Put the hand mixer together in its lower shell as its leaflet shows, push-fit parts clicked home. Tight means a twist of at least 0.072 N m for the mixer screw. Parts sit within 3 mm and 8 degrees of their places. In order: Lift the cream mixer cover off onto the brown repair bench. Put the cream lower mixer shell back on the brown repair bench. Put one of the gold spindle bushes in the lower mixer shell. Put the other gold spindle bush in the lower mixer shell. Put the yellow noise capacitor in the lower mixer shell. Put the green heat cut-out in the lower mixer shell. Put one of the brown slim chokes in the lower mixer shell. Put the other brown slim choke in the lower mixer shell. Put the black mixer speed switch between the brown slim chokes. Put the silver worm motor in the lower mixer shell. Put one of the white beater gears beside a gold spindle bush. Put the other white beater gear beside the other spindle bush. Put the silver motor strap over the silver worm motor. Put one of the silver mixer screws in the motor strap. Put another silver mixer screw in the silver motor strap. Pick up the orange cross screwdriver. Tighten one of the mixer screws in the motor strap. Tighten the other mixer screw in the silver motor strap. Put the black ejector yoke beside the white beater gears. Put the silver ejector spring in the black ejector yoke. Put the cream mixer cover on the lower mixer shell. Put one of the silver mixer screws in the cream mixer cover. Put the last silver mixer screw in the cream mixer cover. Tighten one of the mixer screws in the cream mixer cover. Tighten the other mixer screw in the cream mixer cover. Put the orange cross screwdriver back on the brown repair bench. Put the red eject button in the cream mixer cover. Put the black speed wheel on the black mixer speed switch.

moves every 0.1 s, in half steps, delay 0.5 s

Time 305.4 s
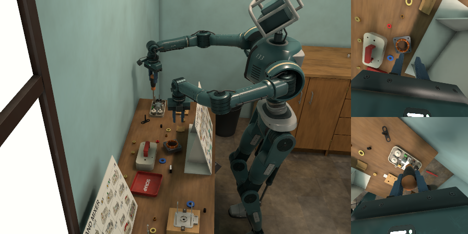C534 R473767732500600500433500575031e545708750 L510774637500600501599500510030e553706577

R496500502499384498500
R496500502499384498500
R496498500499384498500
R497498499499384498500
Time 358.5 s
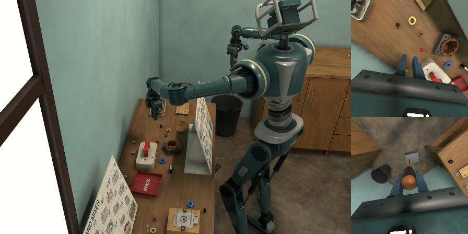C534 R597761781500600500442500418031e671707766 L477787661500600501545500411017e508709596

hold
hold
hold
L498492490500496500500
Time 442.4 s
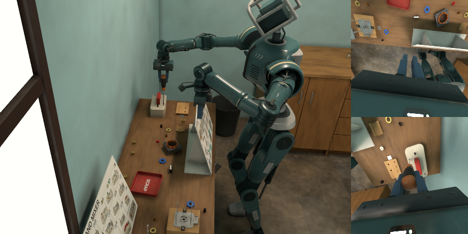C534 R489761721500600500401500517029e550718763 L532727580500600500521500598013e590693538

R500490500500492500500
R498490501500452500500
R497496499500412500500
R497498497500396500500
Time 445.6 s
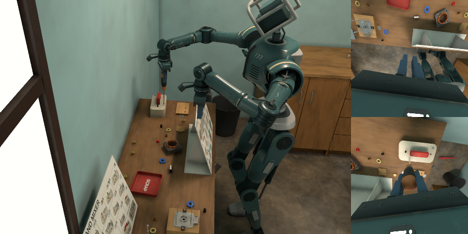C534 R489760721499600499472501596029e550708766 L532727580500600500521500598013e590693538

hold
R500506500
R500516500500498500500
R500520500500514500500
R502516499501540497500
R502512499501558497500
R502512499499564498500
R502510499499564498500
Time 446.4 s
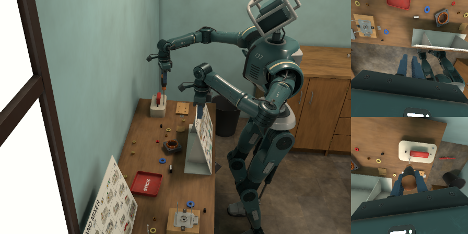C534 R489761721499600499472501596029e550708766 L532727580500600500521500598013e590693538

R502508499499564498500
R502508499499564498500
R500500500500480500500
hold
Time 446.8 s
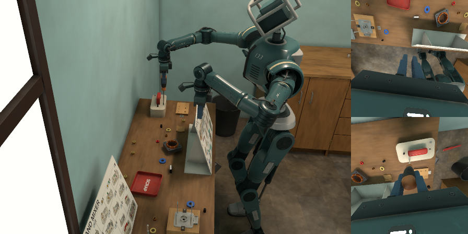C534 R489761721499600499504501600029e550709765 L532727580500600500521500598013e590693538

R498500501
hold
hold
R500488500
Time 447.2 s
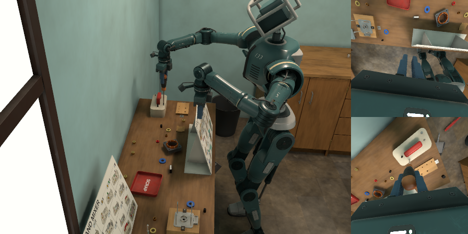C534 R489761721499600499541501591029e550710765 L532727580500600500521500598013e590693538

R498474501
R496454502500502500500
R497446508
R483444531500506500500
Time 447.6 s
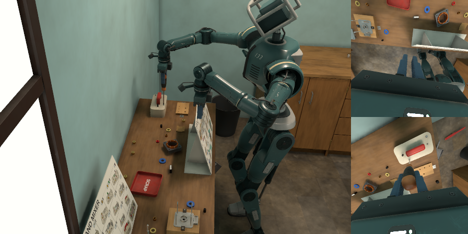C534 R489761721499600499525501597029e550709765 L532727580500600500521500598013e590693538

R470452557502508499500
R462470572502510499500
R459488577502510499500
R462502573502508499500
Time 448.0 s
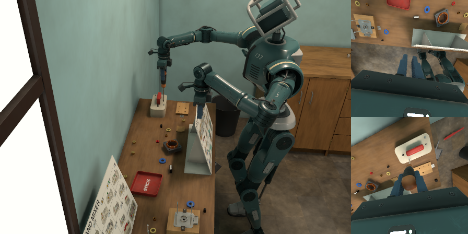C534 R489754721499600499525501597029e550707765 L532727580500600500521500598013e590693538

R466512563501506502500
R477526543501504502500
R487538525503504501500
R494538511
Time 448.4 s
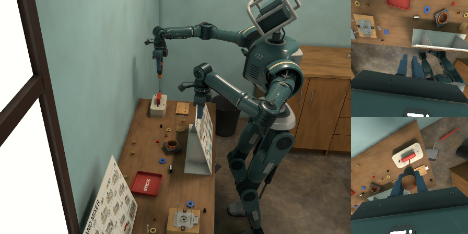C534 R482746734500600500531500595029e549702765 L532727580500600500521500598013e590693538

R499532503500500500500
R500522500
R499512498
R502506499
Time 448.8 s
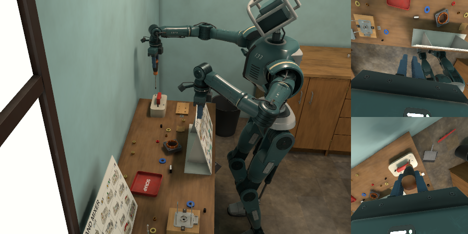C534 R476750746500600500535500593029e548702764 L532727580500600500521500598013e590693538

R502504499
hold
hold
hold
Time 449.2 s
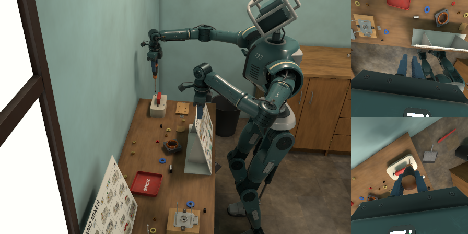C534 R475756747500600500536500593029e548705763 L532727580500600500521500598013e590693538

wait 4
R500504500
R501510502
R501514502
R501510502
R500506500498522501500
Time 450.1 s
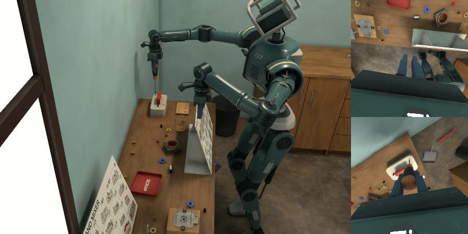C534 R475757747500600501536500593029e548705764 L532727580500600500521500598013e590693538

R500506500498558501500
R500508500501582502500
R499508498501590502500
R499508498501592502500
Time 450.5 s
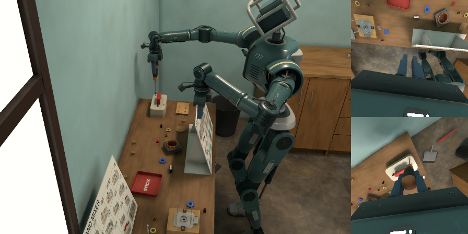C534 R475759747500600501536499593029e548706764 L532727580500600500521500598013e590693538

R497508499501590502500
R498508501501590502500
R498508501499590503500
R498508501499590503500
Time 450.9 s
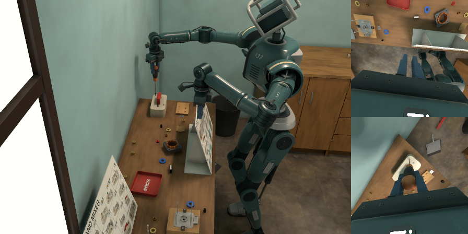C534 R475760747500600500574500567029e548707764 L532727580500600500521500598013e590693538

R498508501501592502500
R497508499501592502500
R498508501499590503500
R498508501499590503500
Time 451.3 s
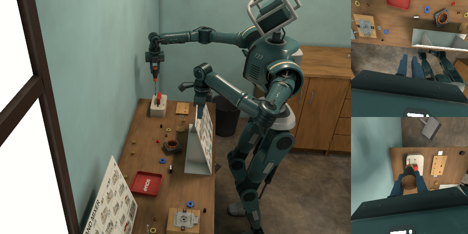C534 R475761747500600500600500503029e548708763 L532727580500600500521500598013e590693538

R498508501499592503500
R500508500501590502500
R500508500499590503500
R498508501499590503500
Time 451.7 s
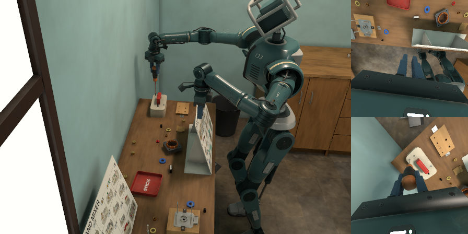C534 R475761747500600501578500438029e548708762 L533727580500600500521500598013e590693538

R498508501499592503500
R500508500501592502500
R500508500499590503500
R500508500499590503500
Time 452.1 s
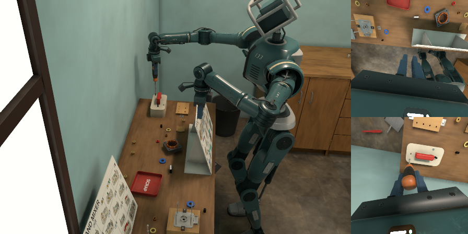C534 R475761747500600501520501402029e548709762 L533727580500600500521500598013e590693538

R500506500499590503500
R500508500499590503500
R500508500499592503500
R500508500499592503500
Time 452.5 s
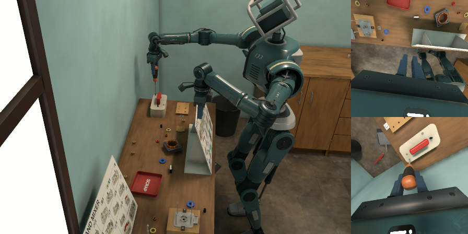C534 R475761747500600501452501412029e548710762 L533727580500600500521500598013e590693538

R500508500499590503500
R499508498499590503500
R499508498499590503500
R499508498499590503500
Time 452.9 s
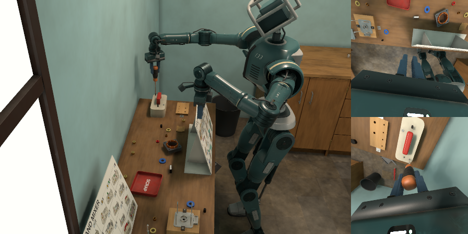C534 R475761747500600501407500463029e548711762 L533727580500600500521500598013e590693538

R499508498499590503500
R499508498498566501500
R500508500498530501500
hold
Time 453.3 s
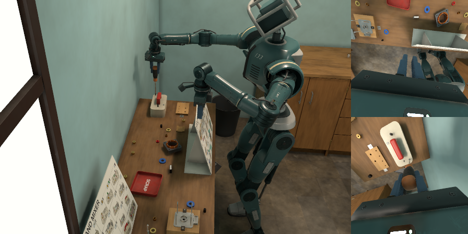C534 R475761747500600501405500532029e549712762 L533727580500600500521500598013e590693538

hold
R497506499
R497500499
R499492498500490500500
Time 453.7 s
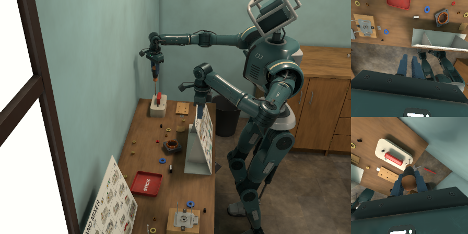C534 R475761747500600500437500577029e548713762 L533727580500600500521500598013e590693538

R500492500500450500500
R498494501497406499500
R498498501499388498500
R498500501499384498500
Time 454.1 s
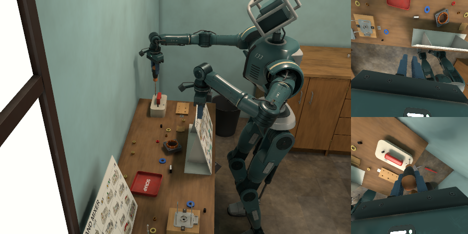C534 R475761747500600500438500578029e549713762 L533727580500600500521500598013e590693538

R498500501499384498500
R498498501500384500500
R500500500500384500500
R500500500499384498500
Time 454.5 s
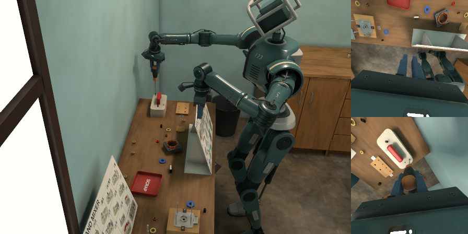C534 R475760747500600500408500540029e548712762 L532727580500600500521500598013e590693538

R499500498501384497500
R499498498499384498500
R499498498499382498500
R498500501499384498500
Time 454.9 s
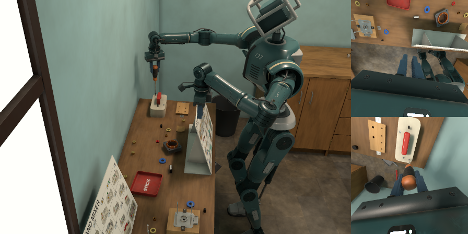C534 R475760747499600500411499453029e548710762 L532727580500600500521500598013e590693538

R499500498499384498500
R501500497499384498500
R502498499499384498500
R502500499499384498500
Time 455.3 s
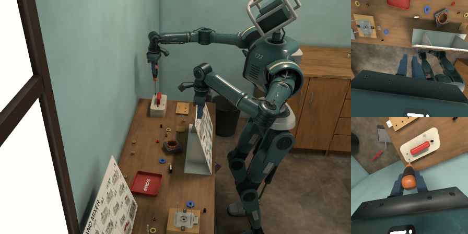C534 R475760747500600500481500402029e548709762 L532727580500600500521500598013e590693538

R502500499499384498500
R500500500499384498500
R500498500499384498500
R502500499499384498500
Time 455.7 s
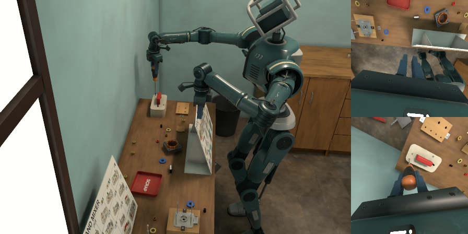C534 R475760747500600500564500423029e548708763 L532727580500600500521500598013e590693538

R503500501499384498500
R503500501499392498500
R500498500499432498500
R500498500500476500500
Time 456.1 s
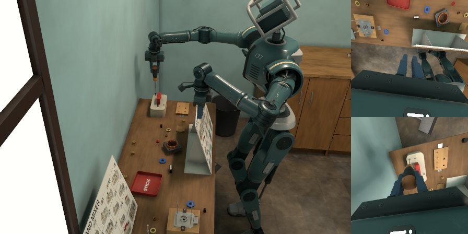C534 R475760747500600500600500502029e548707763 L532727580500600500521500598013e590693538

hold
hold
R501508502
R502516504500508500500
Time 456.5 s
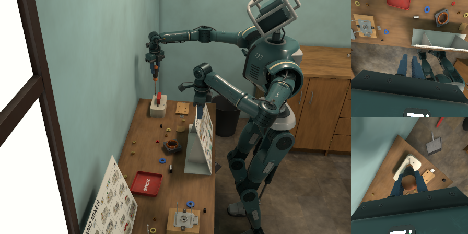C534 R475760747500600500567500574029e548707764 L532727580500600500521500598013e590693538

R501512502500548500500
R500510500501594502500
R498510501501614502500
R498508501501616502500
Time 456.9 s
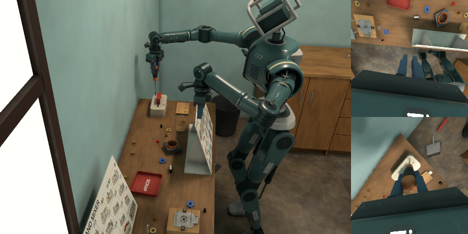C534 R475760747500600500563500577029e548706764 L532727580500600500521500598013e590693538

R498508501501616502500
R498508501501616502500
R499508503501618502500
R499508503501618502500
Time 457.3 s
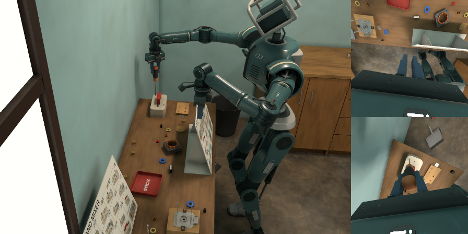C534 R475761747499600500592501540029e549707764 L532727580500600500521500598013e590693538

R499508503501616502500
R499508503501616502500
R499508503501618502500
R499508503501618502500
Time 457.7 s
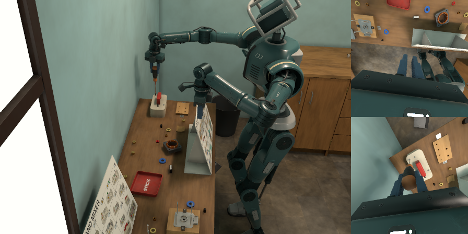C534 R475761747500600500589500454029e548708763 L533727580500600500521500598013e590693538

R501508502501618502500
R500508500501616502500
R500508500501616502500
R501508502501618502500
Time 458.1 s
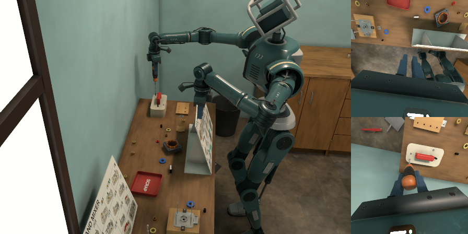C534 R475761747500600500521500402029e548709763 L533727580500600500521500598013e590693538

R501508502501618502500
R501508502501616502500
R500508500501616502500
R500508500501618502500
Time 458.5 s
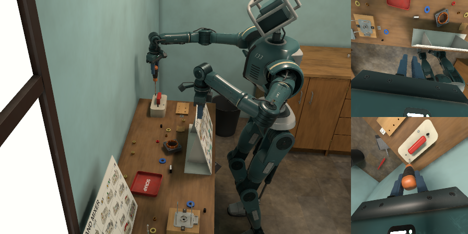C534 R475761748500600500437500422029e548710763 L533727580500600500521500598013e590693538

R502508499501618502500
R502506499501608502500
R500500500500568500500
R500494500500516500500
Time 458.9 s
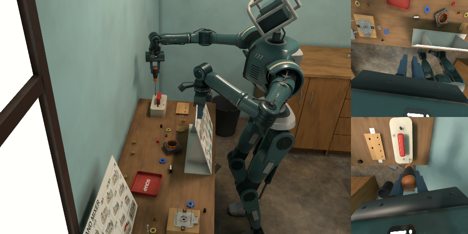C534 R475761748500600500400500500029e549711763 L533727580500600500521500598013e590693538

R500492500500456500500
R499494503499408498500
R498498501499388498500
R497500499499384498500
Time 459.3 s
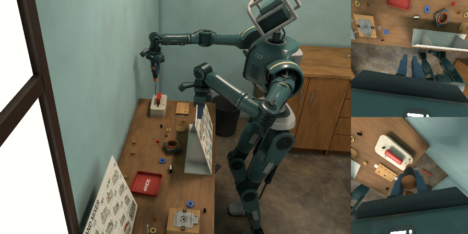C534 R476761747500600500431500572029e549712763 L532727580500600500521500598013e590693538

R498498501500386500500
R498498501500386500500
R500500500501384497500
R499500498501384497500
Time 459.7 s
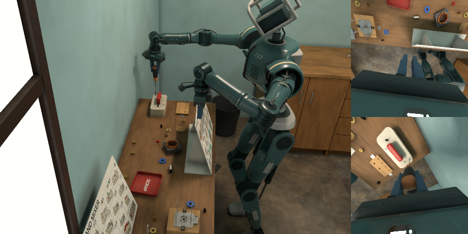C534 R475760748500600500407500537029e549711763 L532727580500600500521500598013e590693538

R499500498499384498500
R500500500499384498500
R500500500499384498500
R500500500499384498500
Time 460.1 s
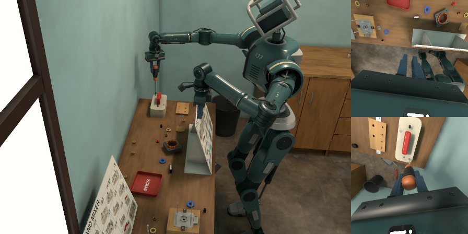C534 R475760748500600500412500452029e549710763 L532727580500600500521500598013e590693538

R500500500501386497500
R500500500501384497500
R500500500501384497500
R502500499499386498500
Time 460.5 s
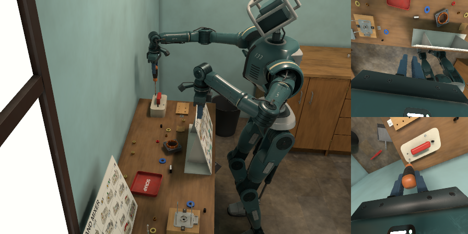C534 R475760747500600500483500401028e548709763 L532727580500600500521500598013e590693538

R502500499499384498500
R502500499501384497500
R503500501501384497500
R501500502501384497500
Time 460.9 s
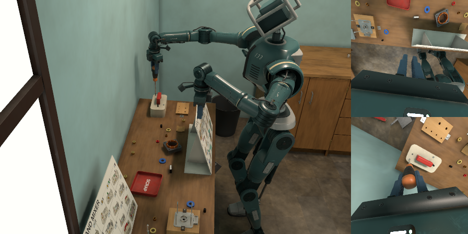C534 R475760747500600500566500425028e548708763 L532727580500600500521500598013e590693538

R501500502501384497500
R501500502501394497500
R501500502502434499500
R501500502500476500500
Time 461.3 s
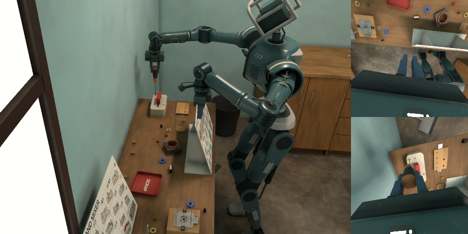C534 R475760747500600500600500503028e548707763 L532727580500600500521500598013e590693538

hold
hold
R500508500
R501516502502508499500
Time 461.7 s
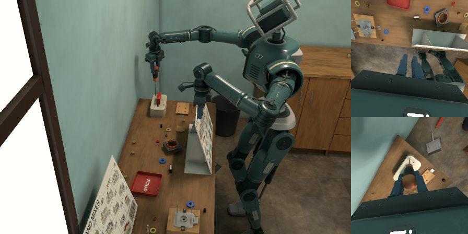C534 R475760747500600500567500574028e548706764 L532727580500600500521500598013e590693538

R501514502503550501500
R499516503503594501500 L498502501
R497516503503612501500
R499516503503616501500
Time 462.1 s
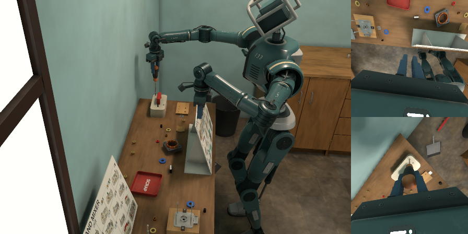C534 R475760747500600499563501578028e549706764 L532727580500600500521500598013e590693538

R499516503501618502500
R499516503501618502500
R499516503503618501500
R499516503503618501500
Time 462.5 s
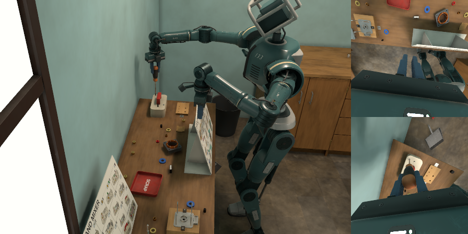C534 R475760747500600500592500540028e548707764 L533727580500600500521500598013e590693538

R499516503501618502500
R500516504501616502500
R499516503503616501500
R499516503503618501500
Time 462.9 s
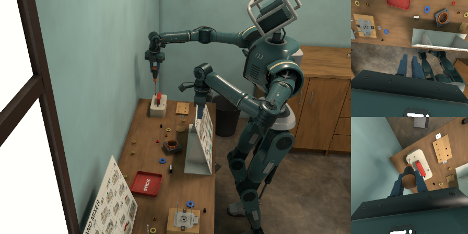C534 R475760747500600500589500454028e548707763 L533727580500600500521500598013e590693538

R502516504503618501500
R502516504501618502500
R502516504501616502500
R501516502501616502500
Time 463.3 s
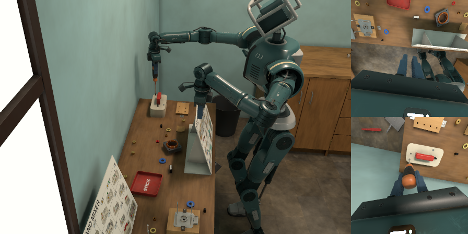C534 R475760747500600500521500402028e548708763 L533727580500600500521500598013e590693538

R501516502503618501500
R501516502503618501500
R501516502501618502500
R501516502501618502500
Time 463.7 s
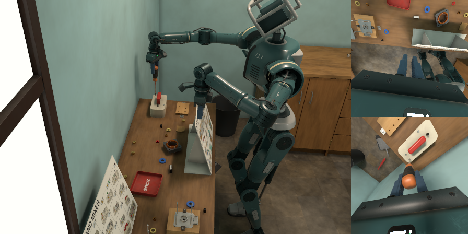C534 R475760748500600500437500422028e548709762 L533727580500600500521500598013e590693538

R503516501501618502500
R503514501503608501500
R501506502501568502500
R501500502500518500500
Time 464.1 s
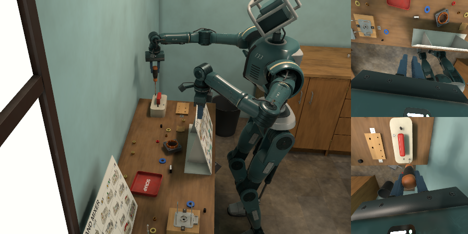C534 R475760748500600500400500500028e548710762 L533727580500600500521500598013e590693538

R499498503501456497500
R498498501501408497500
R498498501502388499500
R498498501502384499500
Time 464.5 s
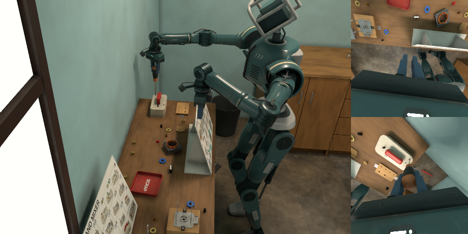C534 R476760747500600500431500572028e549712763 L533727580500600500521500598013e590693538

R498498501499384498500
R498498501499386498500
R498500501502384499500
R500500500502384499500
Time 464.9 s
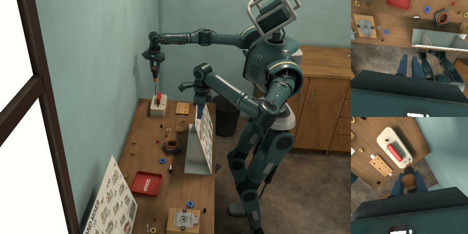C534 R475760748500600500407500537028e548711763 L532727580500600500521500598013e590693538

R498500501499384498500
R498500501501384497500
R499500498502384499500
R500500500502384499500
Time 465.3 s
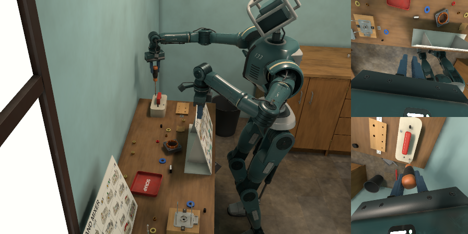C534 R475760748500600500413500452028e548710763 L532727580500600500521500598013e590693538

R500500500499384498500
R500500500501386497500
R500500500501384497500
R500500500501384497500
